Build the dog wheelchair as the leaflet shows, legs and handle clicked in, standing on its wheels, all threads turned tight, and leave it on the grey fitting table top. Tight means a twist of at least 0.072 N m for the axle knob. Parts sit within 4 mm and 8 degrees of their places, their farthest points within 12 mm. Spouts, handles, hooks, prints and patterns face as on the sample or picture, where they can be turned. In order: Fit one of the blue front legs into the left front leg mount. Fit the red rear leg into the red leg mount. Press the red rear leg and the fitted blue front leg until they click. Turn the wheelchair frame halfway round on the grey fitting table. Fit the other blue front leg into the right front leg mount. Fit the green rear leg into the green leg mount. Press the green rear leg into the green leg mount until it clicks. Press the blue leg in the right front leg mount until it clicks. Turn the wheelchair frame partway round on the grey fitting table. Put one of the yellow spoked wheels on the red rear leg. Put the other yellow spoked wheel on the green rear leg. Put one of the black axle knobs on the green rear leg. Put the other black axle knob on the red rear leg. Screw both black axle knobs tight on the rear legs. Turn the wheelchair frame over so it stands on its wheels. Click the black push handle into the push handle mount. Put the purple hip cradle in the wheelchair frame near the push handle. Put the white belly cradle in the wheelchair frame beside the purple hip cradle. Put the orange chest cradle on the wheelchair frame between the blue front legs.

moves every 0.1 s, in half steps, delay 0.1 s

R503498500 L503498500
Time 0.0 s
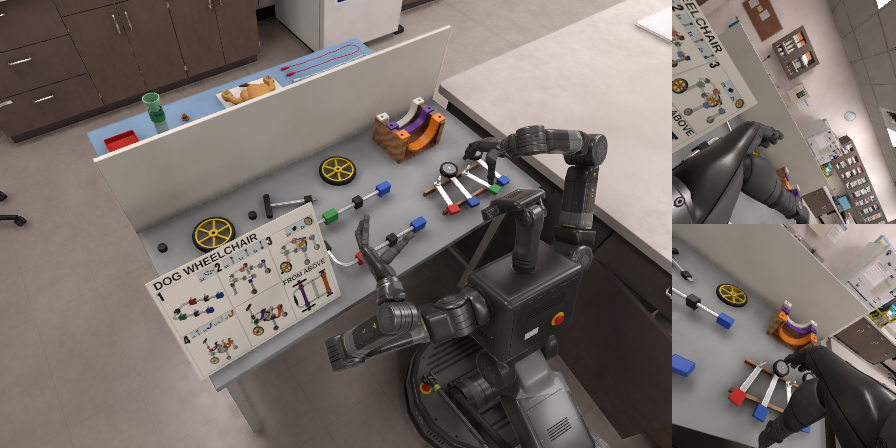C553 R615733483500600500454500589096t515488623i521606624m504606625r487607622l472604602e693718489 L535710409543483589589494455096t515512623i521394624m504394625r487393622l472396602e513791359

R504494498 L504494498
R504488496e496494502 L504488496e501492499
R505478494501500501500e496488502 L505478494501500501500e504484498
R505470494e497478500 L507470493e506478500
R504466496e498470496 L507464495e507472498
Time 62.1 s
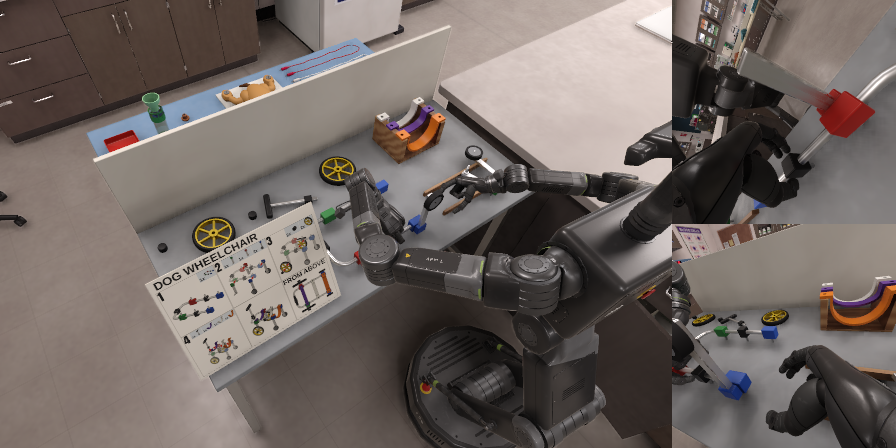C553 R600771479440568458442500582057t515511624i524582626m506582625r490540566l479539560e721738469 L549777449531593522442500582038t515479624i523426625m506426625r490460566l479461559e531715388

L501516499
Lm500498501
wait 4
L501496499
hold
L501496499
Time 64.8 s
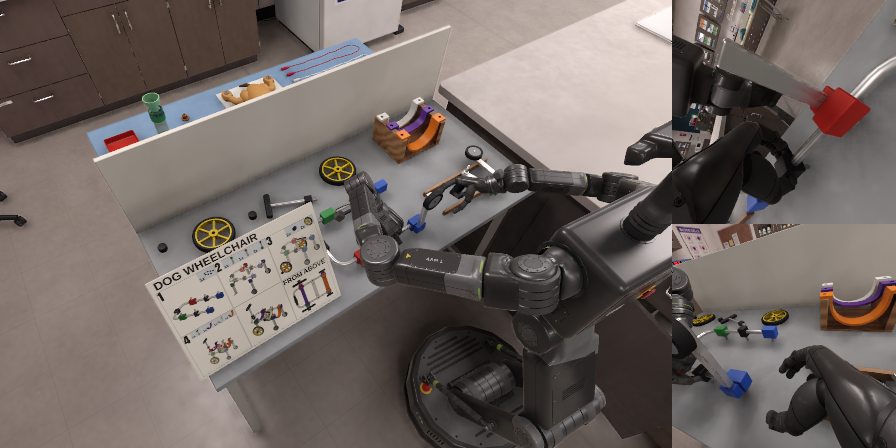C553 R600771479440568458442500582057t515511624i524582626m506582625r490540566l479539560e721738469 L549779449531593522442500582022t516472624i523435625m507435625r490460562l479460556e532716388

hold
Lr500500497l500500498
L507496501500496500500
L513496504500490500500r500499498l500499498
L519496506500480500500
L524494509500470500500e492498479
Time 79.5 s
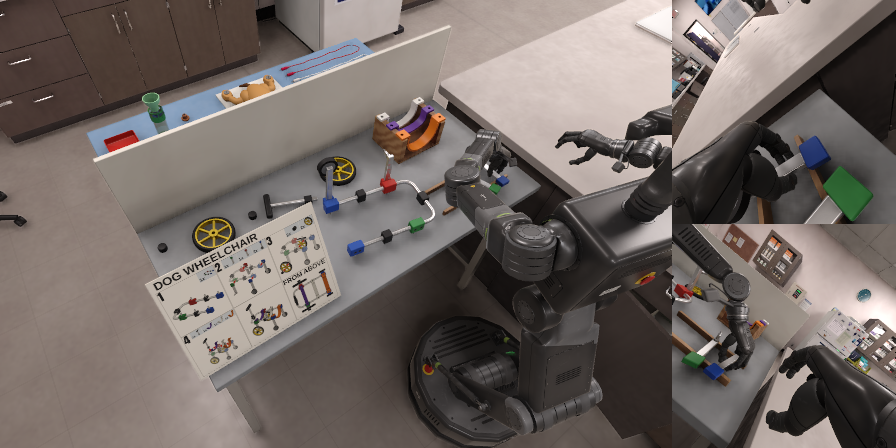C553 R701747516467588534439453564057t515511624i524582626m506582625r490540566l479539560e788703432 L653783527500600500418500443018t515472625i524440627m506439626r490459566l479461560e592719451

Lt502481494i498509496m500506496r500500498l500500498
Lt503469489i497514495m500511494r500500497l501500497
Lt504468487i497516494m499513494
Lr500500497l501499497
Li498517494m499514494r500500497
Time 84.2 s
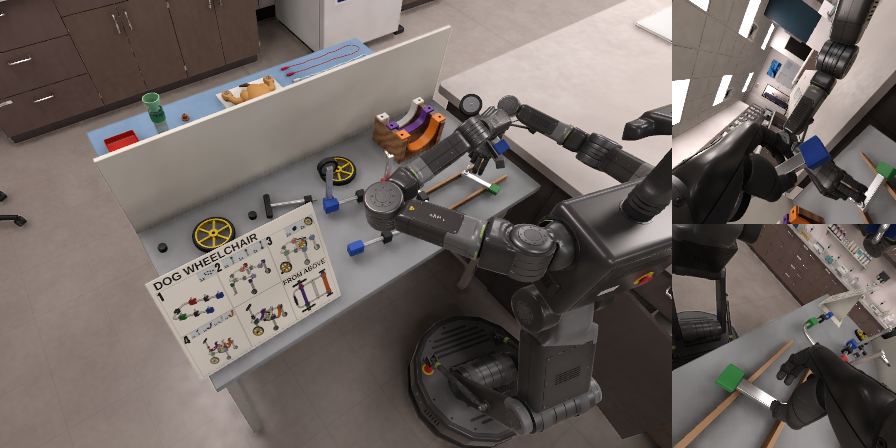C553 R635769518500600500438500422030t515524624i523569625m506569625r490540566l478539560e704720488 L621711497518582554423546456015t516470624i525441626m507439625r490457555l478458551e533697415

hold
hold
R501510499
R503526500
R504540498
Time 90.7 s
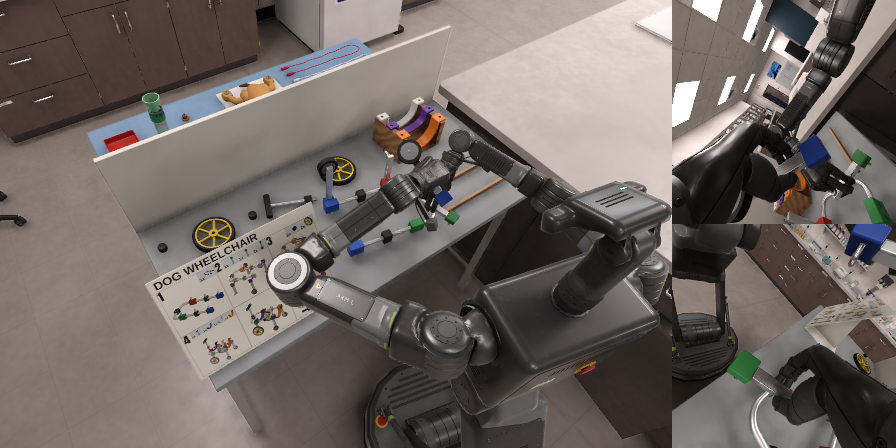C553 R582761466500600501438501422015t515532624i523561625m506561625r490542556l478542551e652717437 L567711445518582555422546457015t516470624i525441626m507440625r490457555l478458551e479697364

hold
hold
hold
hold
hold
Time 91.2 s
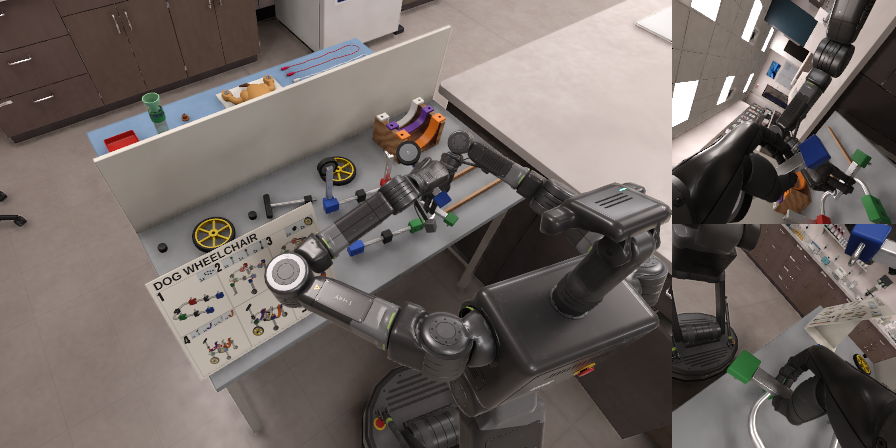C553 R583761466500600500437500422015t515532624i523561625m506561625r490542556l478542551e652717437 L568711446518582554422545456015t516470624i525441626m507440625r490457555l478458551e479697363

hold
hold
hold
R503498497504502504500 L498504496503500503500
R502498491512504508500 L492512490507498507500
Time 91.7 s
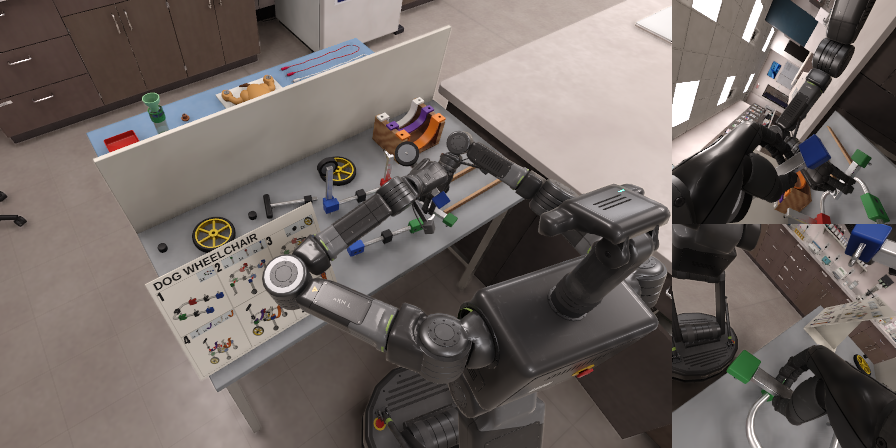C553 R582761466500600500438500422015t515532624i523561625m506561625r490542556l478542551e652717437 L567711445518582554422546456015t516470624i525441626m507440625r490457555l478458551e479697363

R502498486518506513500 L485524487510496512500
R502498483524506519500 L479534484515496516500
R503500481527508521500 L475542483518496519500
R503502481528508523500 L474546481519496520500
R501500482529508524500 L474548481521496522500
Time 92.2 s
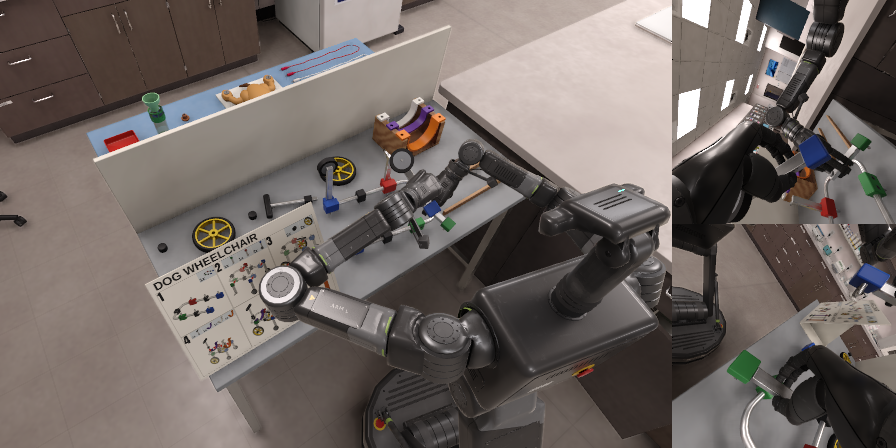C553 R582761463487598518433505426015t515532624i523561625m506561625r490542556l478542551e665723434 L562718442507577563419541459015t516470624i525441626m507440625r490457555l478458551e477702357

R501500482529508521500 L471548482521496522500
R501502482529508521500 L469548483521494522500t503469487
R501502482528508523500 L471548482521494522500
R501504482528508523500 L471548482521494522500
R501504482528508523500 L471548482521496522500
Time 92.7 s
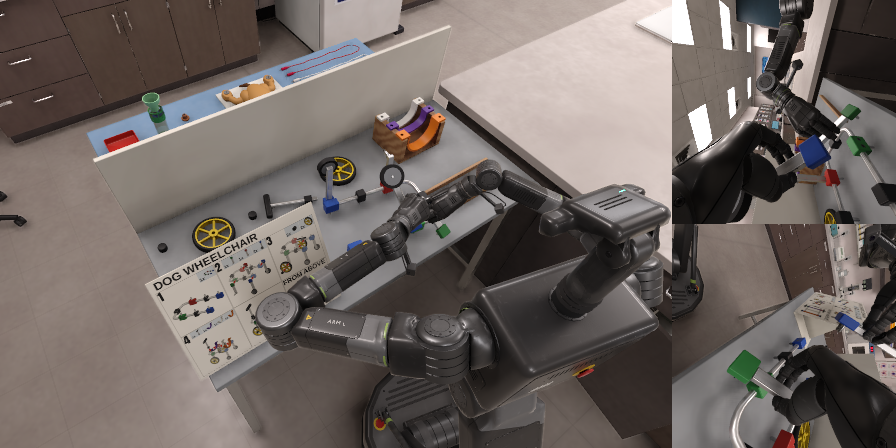C553 R581762460470584545426509433015t515532624i523561625m506561625r490542556l478542551e680730426 L554731438490563577413532462015t516470624i525441626m507440625r490457555l478458551e475712346

R501504482528510523500 L469550483521496522500
R501502482531510523500 L469550483521494522500
R501502482531508523500 L469550483521494522500
R501504482529508521500 L469548483521494522500
R498506482528508523500 L469550483521496522500
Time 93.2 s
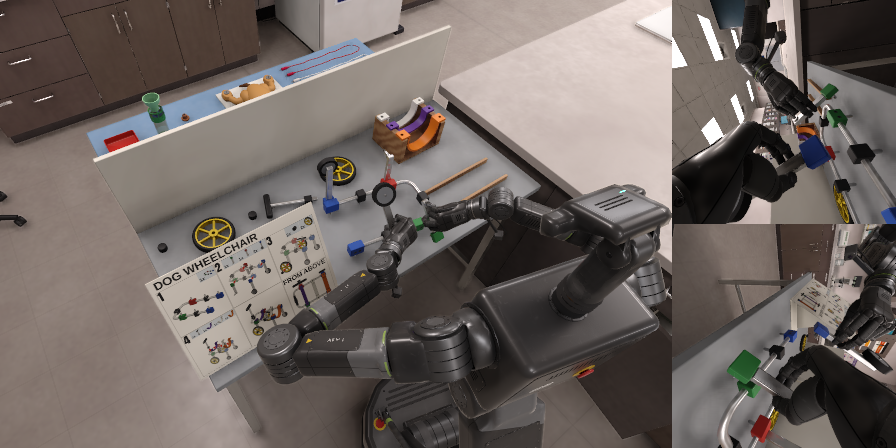C553 R580762456459562567419510442015t515532624i523561625m506561625r490542556l478542551e691737415 L545745434475545586410521463015t516470624i525441626m507440625r490457555l478458551e477722332

R498504482528508523500 L471548484521496522500
R499504483531508523500 L469550483520494523500e522536449
R498506485531508523500 L469550483521494522500e527538449
R498506485529508521500 L470548486521494522500e537546444
R497506486529508521500 L470550486521496522500e544550443
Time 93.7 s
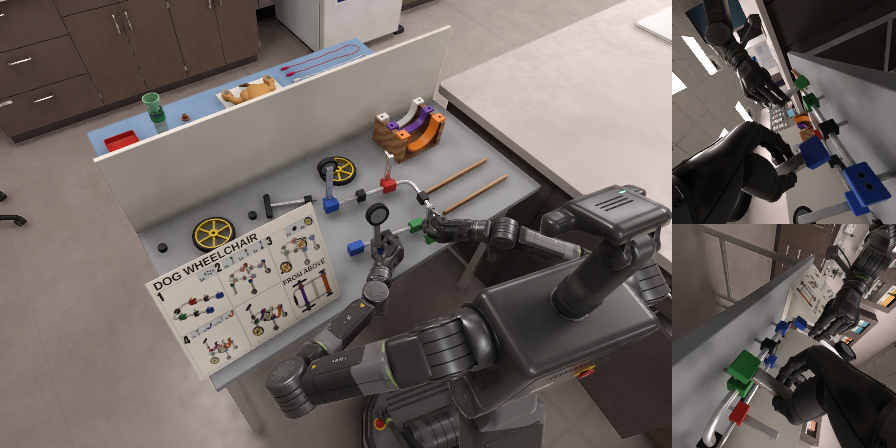C553 R580763453455532583413506451015t515532624i523561625m506561625r490542556l478542551e694748399 L536758430465522591408510462015t516470624i525441626m507440625r490457555l478458551e482733318

R498506487529510521500 L471546487519496520500
R498506487525508520500t502529488i499485495r500501500 L475540488516496518500
R498504490519506515500 L483528492512496514500
R498504496513504509500 L488518495508498510500
R500502500507504504500
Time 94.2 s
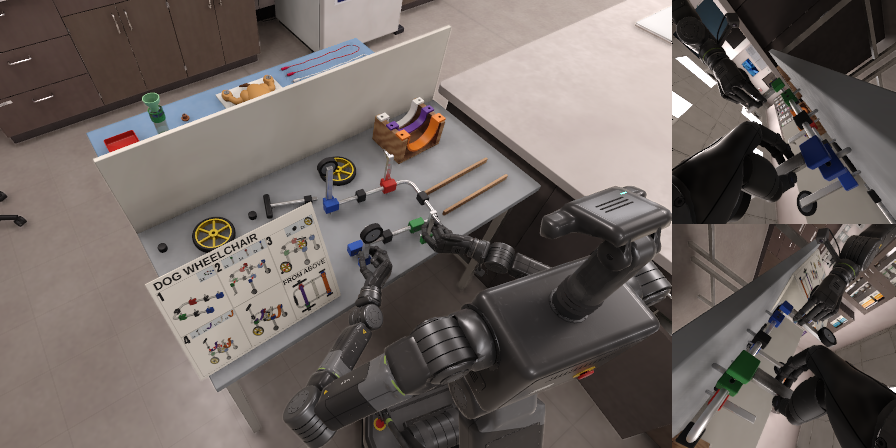C553 R579763449458502591409500458015t514532624i525561625m506561625r490543556l478542551e689760379 L529769426459501591409501459015t516470624i525441626m507440625r490457555l478458551e491742307

hold
hold
L501498501
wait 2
L500498503
R500500503t504530488 L499500504
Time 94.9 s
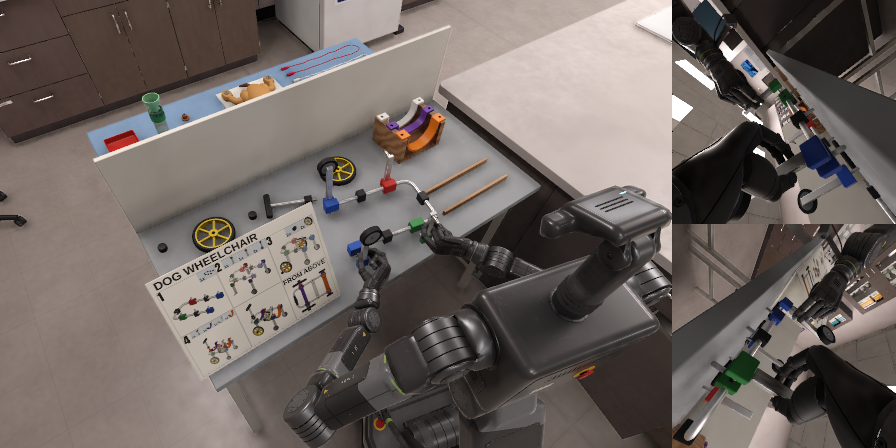C553 R579763449459500591409500459014t514532624i525561625m506561625r490543556l478542551e689760378 L528769426459500591409500459015t516470624i525441626m507440625r490457555l478458551e491742307

hold
hold
hold
R500498503500498503500 L500498503503500500500
R496500507 L500498506504502498500
R496502510500496503500 L499498507504502498500
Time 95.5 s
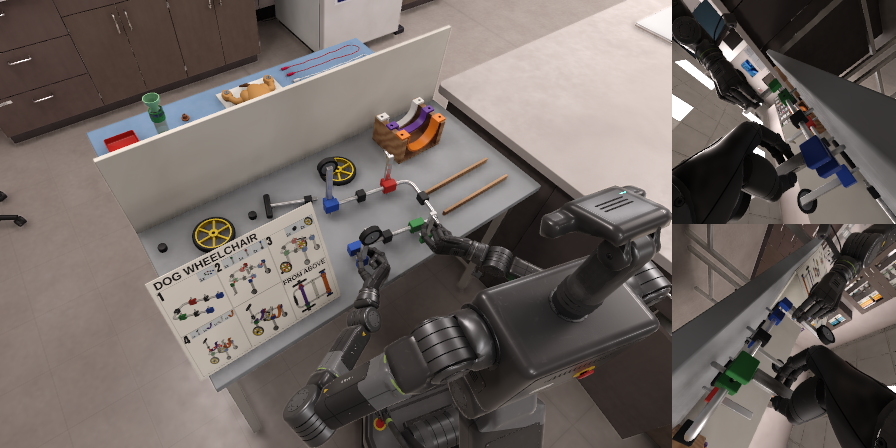C553 R579763449459500591409499459015t514532624i525561625m506561625r490543556l478542551e689760379 L528770427459500591409500459015t516470624i525441626m507440625r490457555l478458551e491742308

R496502513 L498498509504504498500
R496500513501498501500 L498498509
R495500512 L498498509501502499500
R496498510499498501500 L498498511
R498498511 L498498511
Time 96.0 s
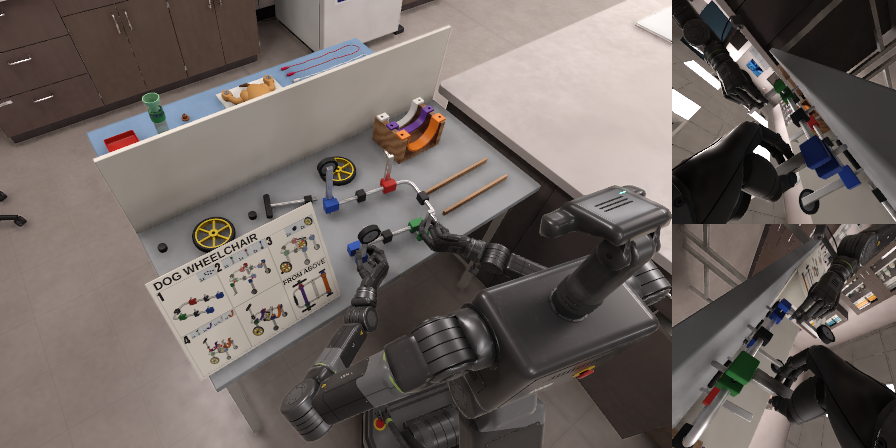C553 R577764452457499590410498457015t514532624i525561625m506561625r490543556l478542551e688759383 L527769429461497592408503461015t516470624i525441626m507440625r490457555l478458551e490741311

R498500511 L498498511
R495498512 L496498510
R496498507 L496498507t504470488i495518493
R499498504 L497498506
R500498503
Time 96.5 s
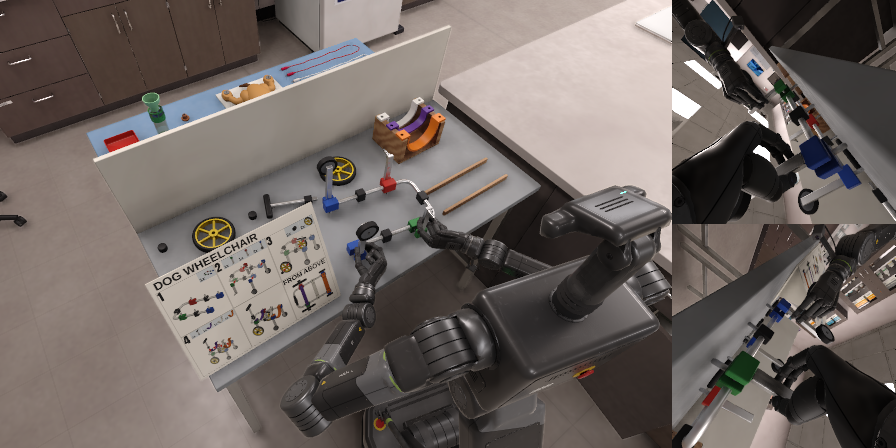C553 R576764455456499590410498456015t514531624i525561625m506561625r490543556l478542551e687759386 L526769431461497592408503461015t516470624i525441626m507440625r490457555l478458551e490741313

R499498504t505530487 L500498503
R499500504 L500498503
L502500504501500499500
R501500501
R502500504 L502498504
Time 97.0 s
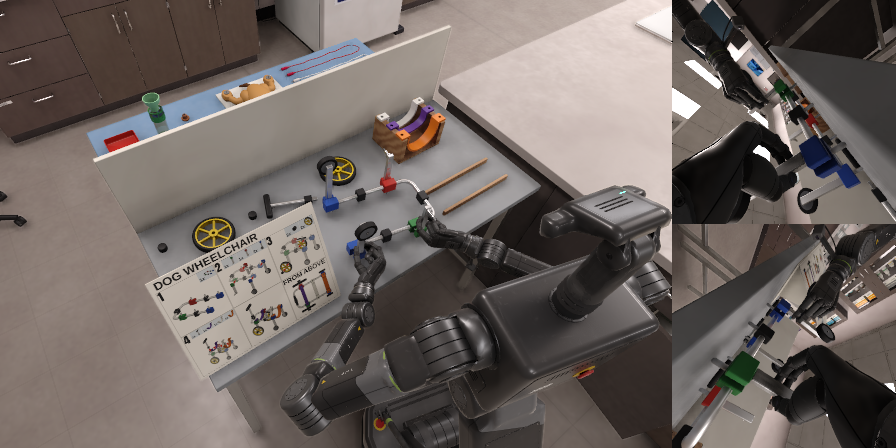C553 R576764456456499590410498456015t514531624i525561625m506561625r490543556l478542551e687758387 L526769432461497592408503461015t516470624i523440626m507440625r490457555l478458551e490741313

R502498504
R500498503 L500496503
R499498501 L499496501
R497498503 L497498503
hold
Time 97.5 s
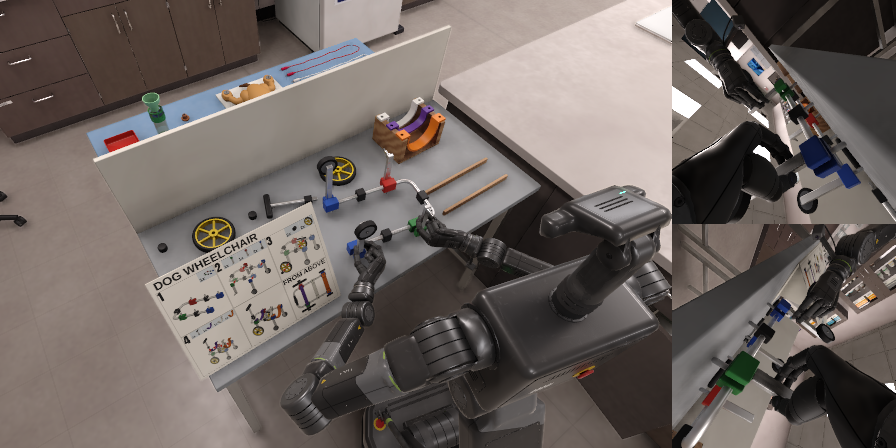C553 R575764456456499590410498456015t515531624i525561625m506561625r490543556l478542551e687758387 L526769432461497592408504461015t516470624i523441626m507440625r490457555l478458551e490741314

R500500503 L500498503
L503498503
Lt503469487i498517493
Rt506530487i496485494
hold
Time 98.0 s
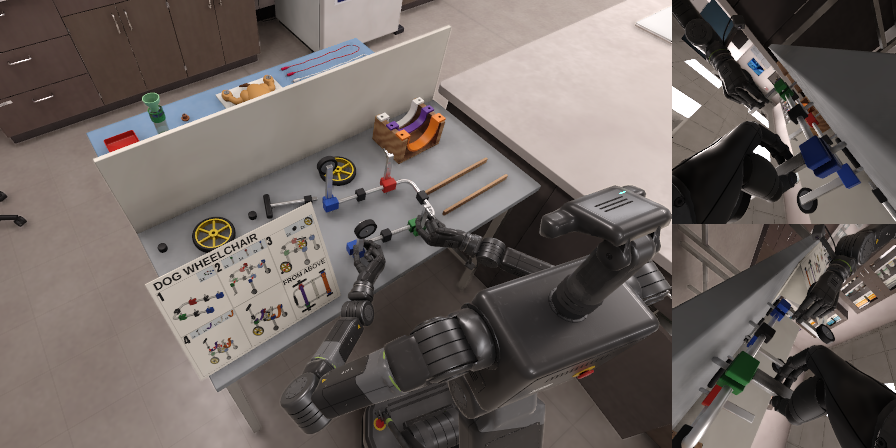C553 R575764457456499590410498456015t514531624i525561625m506561625r490543556l478542551e686758388 L525769433461497592408504461015t516470624i523441626m507440625r490457555l478458551e490741314

Rt505527489i497486495m499486493 Lt503472489i497515494m499512494
Rt502513496i500494498m500494497 Lt501487497i499507498m499505498
Rt500499500i501500500m501500500 L500500500t500501500i500499500m499500500
Rt500499500i501501500m500501500 Li500499500m500499500
Rt500499500i500502500m500502500 Lt500501500i500498500m501498500
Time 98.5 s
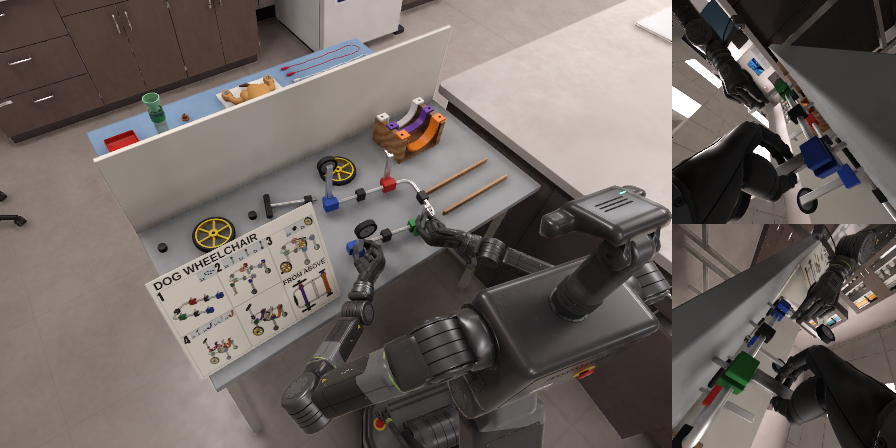C553 R575764457456499590410498456016t514530624i524561625m507562625r490543556l478542551e687758388 L525769433461497592408504461017t516471625i524440626m506439625r490457555l478458551e490741314

Rt500499500i500502500m499502500 Lt500501500i500498500m501498500
Rt500497500i500504500m500504500 Lt500503500i500496500m500496500
Rt501491500i500509500m500509500r500498503l500498504 Lt500508500i500490500m500491500r500501504l501502503
Rt501487500i500514500m500513500r500497504l500499503 Lt500506500m499492500l500501503
Rt501484500i499517500m500516500r500499505l501498506 Lt500503500i500494499r500502507l501502506
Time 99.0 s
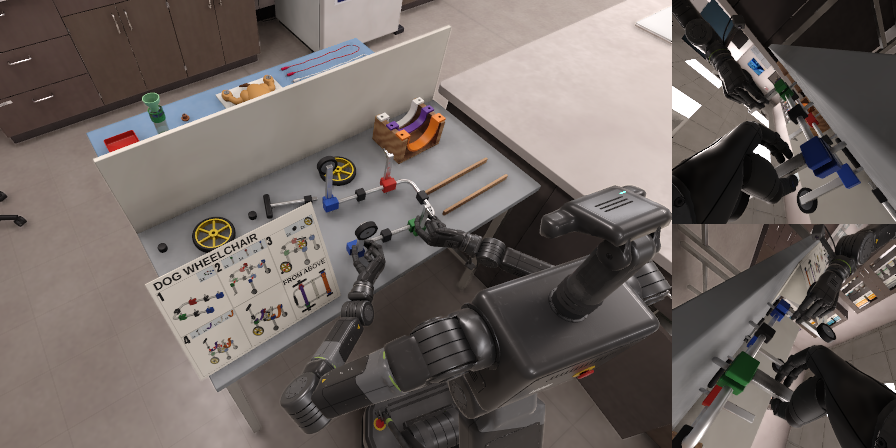C553 R575764457456499590410498456026t514526624i525567626m506567626r490543557l478542551e686758388 L525769433461497592408504461026t516475624i524435626m507434626r490458556l478458551e489741314

Rt500488500i499513500m500513500r500499503 Lr500501504l500501504
Rl500500503 Lt500499500r500500502
Rr500500502l500500502 Lr500500502l500500502
Rr500500502l500500502 Lr500500502
hold
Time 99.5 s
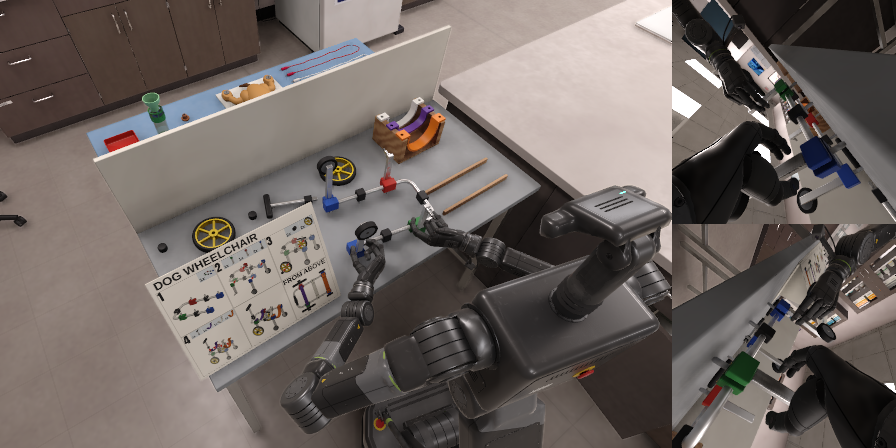C553 R575764457456499590410498456060t515510624i524584626m507584626r490540562l478540557e687758388 L525769433461497592408504461034t516478624i524429625m506429626r490459563l478460557e489741314

R507498490r500500502 L504498493r500500502l501500501
R513496474r500500502l501500501 L509496484r500500502l501500501
R518494460494498500500r500500502 L513494474
R520492454484494499500 L518490465l500501501
R518492462476490497500 L524480462500502497500
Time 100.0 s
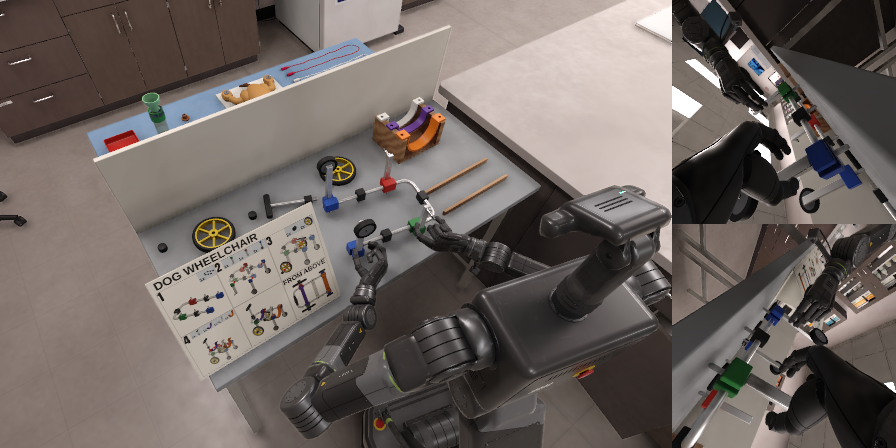C553 R578763450455502589411496455060t515509624i524584626m507584626r490540565l479540559e689758384 L527769429461497592408504461034t516478624i524429625m506429626r490459566l479460559e490741312

R510494474469488496500 L531466463497504492500
R501496482464490495500 L535452467495508487500
R495496485463492493500 L537440469494510483500e492478471
R491496486463494490500 L527432473493508480500
R487496488463496490500 L517428478490508478500
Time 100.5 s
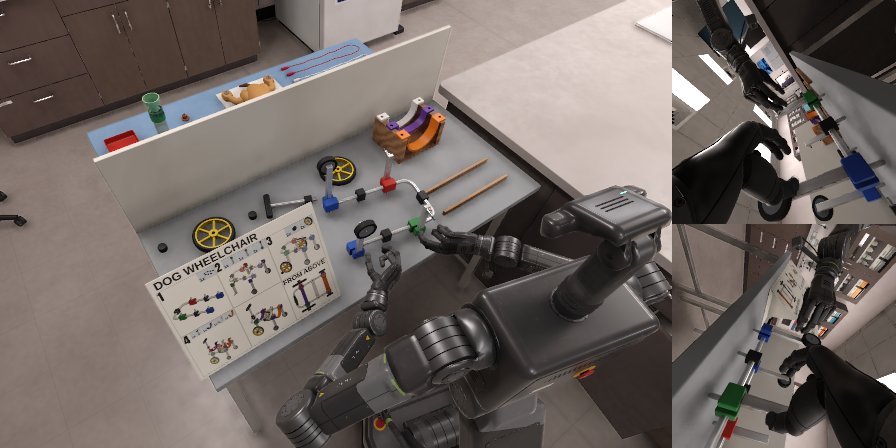C553 R579763443449530580414487450060t515509624i524584626m507584626r490540566l479540559e697751391 L536757419467505594407513466034t516478624i524429625m506429626r490459566l478461560e488736304

R483496490464500489500 L509426487490508478500
R477496493464502486500 L500424494490506475500
R474498496465506485500e453514522 L490428505490504475500
R474498498467508483500e443520518 L484434512489502476500
R475498501469512483500e436520517 L481438518489500476500
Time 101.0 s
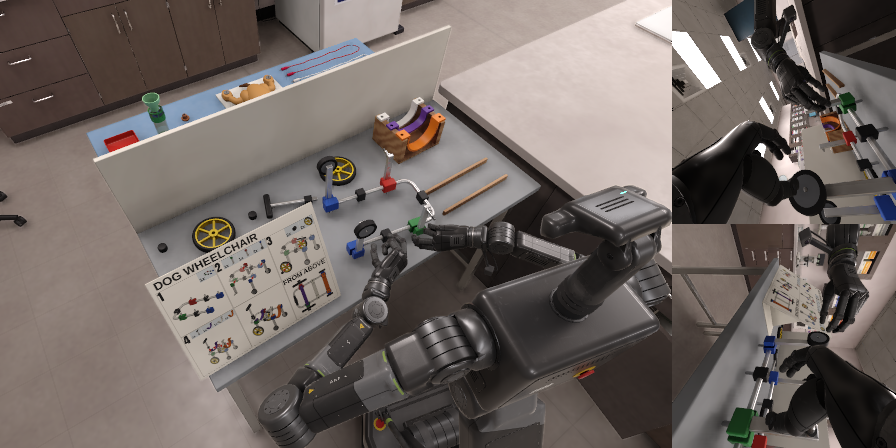C553 R574764440456561566411482458060t515509624i524584626m507584626r490540566l479540559e690751399 L536739417474520595410530469034t516478624i524429625m506428626r490459566l478461560e480724303

R473498503471516482500e432516519 L481442521486500477500
R475498507472520483500 L484444523486500477500
R476498508474524481500 L486450525486498477500
R478498510478526480500 L490454523486496477500
R481498512482528481500 L491456522485496478500
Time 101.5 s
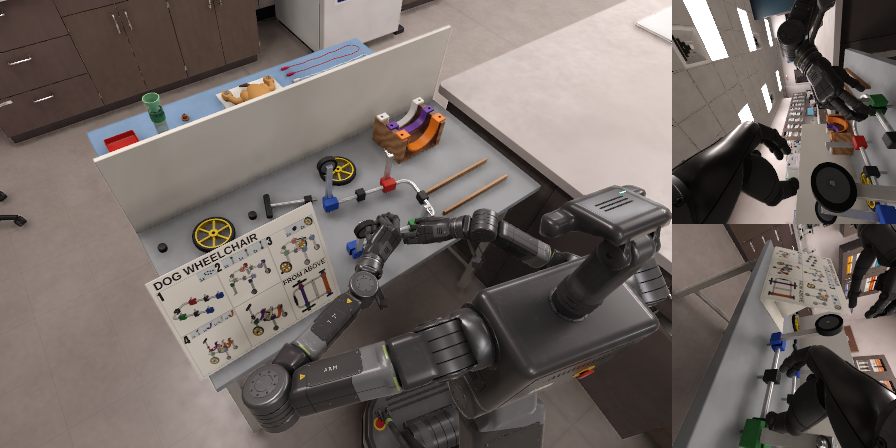C553 R567765441479582553403489478060t515509624i524584626m507584626r490540566l479540559e672755404 L531725423480537591418545464034t516478624i524429625m506428626r490459566l478461560e473711309

R484498512485530484500 L494458519485496478500
R486496512487530485500 L495460514485496478500
R491494513489532485500e444486522 L498462511483498480500
R492496515492534485500e453478531 L498464511483498480500
R494496516494536486500e453480522 L498464509483496480500
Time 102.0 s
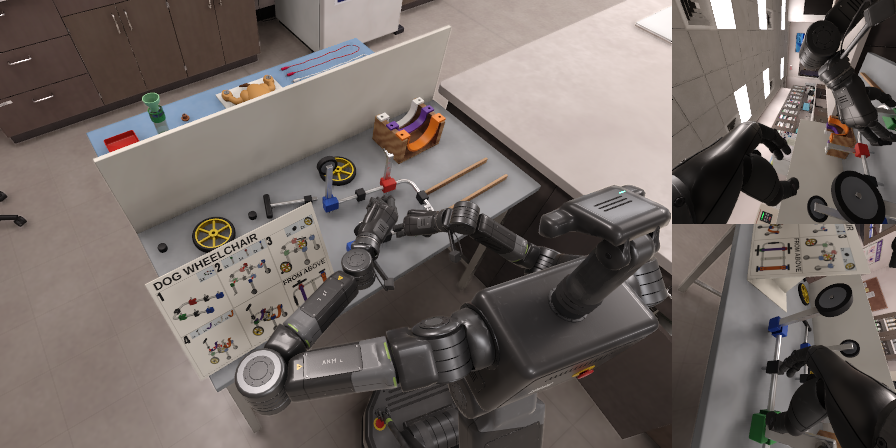C553 R564765444509590543401505510060t515509624i524584626m507584626r490540566l479540559e652753410 L529714427487554583431555453034t516478624i524429625m506428626r490459566l478461560e470701315

R495494517495536487500 L497466506481496480500
R495494514499536489500 L497468500481498480500
R497494516501536490500 L497468497481498480500
R499496516502536491500 L497470494482498481500
R501496517505536491500 L497470494481498483500
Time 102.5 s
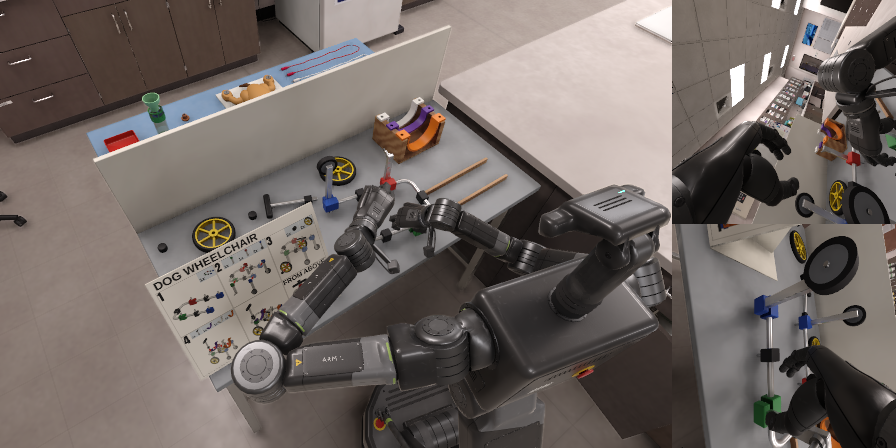C553 R563764448531588535411515543060t515509624i524584626m507584626r490540566l479540559e639750411 L528707427496569572443558442034t516478624i524429625m506428626r490459566l478461560e469695316

R502500515507536493500 L495470493479498481500
R502500515510536495500 L494470492479498481500
R504502517511536497500e472484507 L492472490479498481500
R504504517513536495500e480474522 L491474489481500483500
R505510518514536497500e484468529 L491474489479500484500
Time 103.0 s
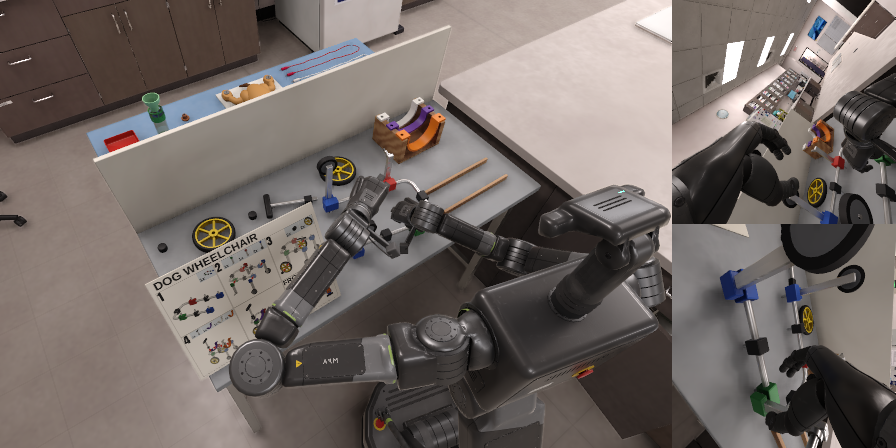C553 R564764452545584529429515569060t515509624i524584626m506584626r490540566l479540559e632747411 L526700424507580559453555431034t516478624i524429625m506428626r490459566l478461560e469692316

R504512520517534499500e486468528 L491474489479500484500
R504516520517532502500e487472520 L492476488481500485500
R505518518517530502500e484478512 L494480489482500487500
R505516515514524502500e483486506 L495484490488500489500
R503510511510518501500e486488506 L498488493493500493500
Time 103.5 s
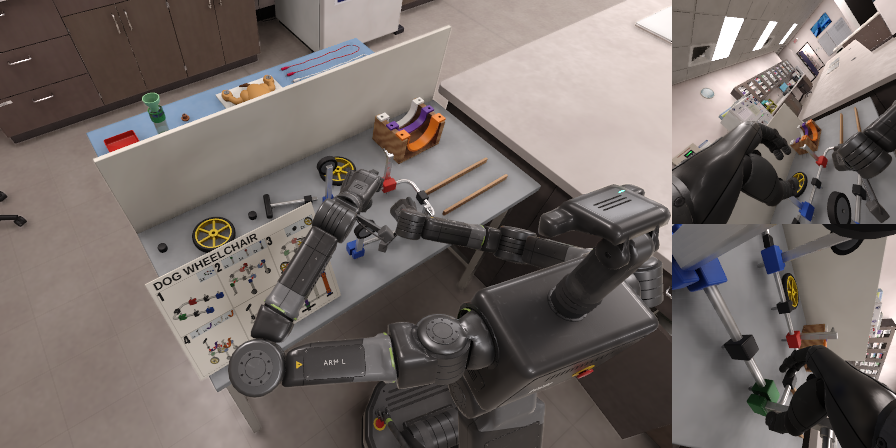C553 R565768457554580526453503588060t515509624i524584626m507584626r490540566l479540559e629740417 L524695421519587545460549422034t516478624i524429625m506428626r490459566l478461560e469690317

R504506504506510500500e492492503 L501494496494500497500
hold
hold
hold
hold
hold
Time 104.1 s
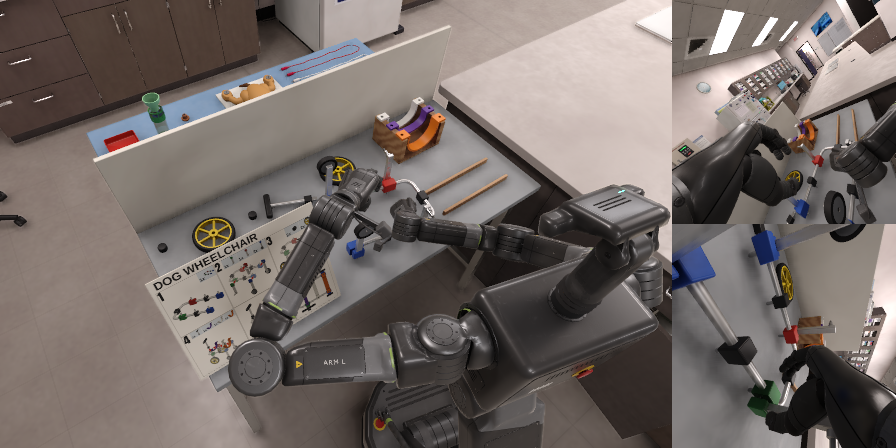C553 R565770459556579526459500591060t515509624i524584626m507584626r490540566l479540559e627738418 L523695420520588542461547421034t516478624i524429625m506428626r490459566l478461560e469689317

L503496497
R503498497
hold
L504498498
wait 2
R513510504t500501500m500499500e509496508
R522522509t500506500i500498500m500497500r500500499l500500499e519494515
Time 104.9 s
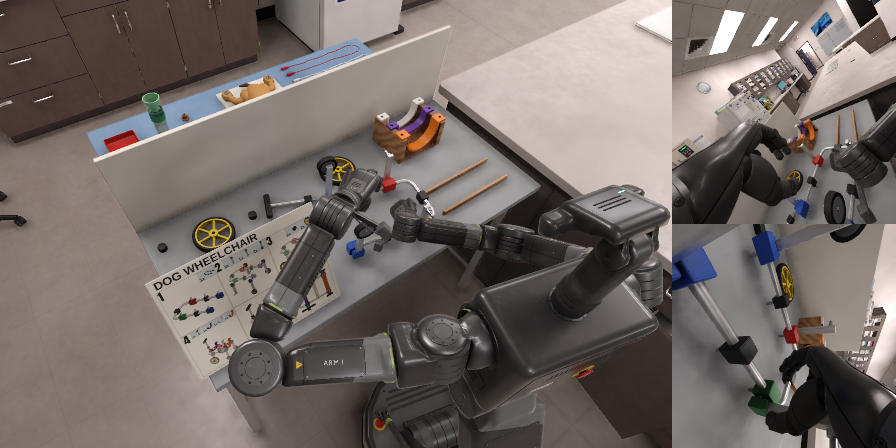C553 R565770458556579526458500591060t515509624i524584626m507584626r490540566l479540559e627738418 L523694420520588542461547421034t516478624i524429625m506428626r490459566l478461560e469689317

R525528512499502501500t500501500i500499500m500499500r500500501l500499500e520500510 L504498498
R523526507
R522526506r500500501
R519522506
R511512502
